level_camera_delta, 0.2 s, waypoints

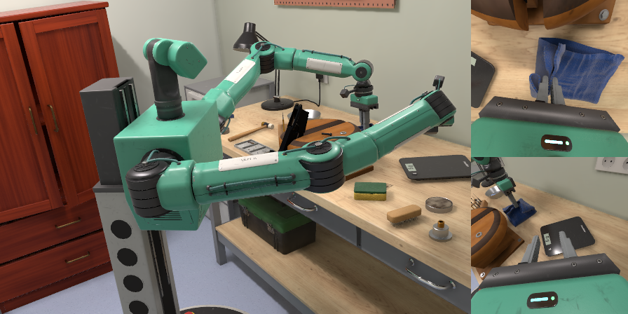R 511 504 1354, 21 50 84, 97 0 -24, 40. L 415 621 1701, 1 100 -9, -34 9 94, 6. Camera 1536, -4 38 93, 99 11 0

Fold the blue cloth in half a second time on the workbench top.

R500500500 L488501534489500495501
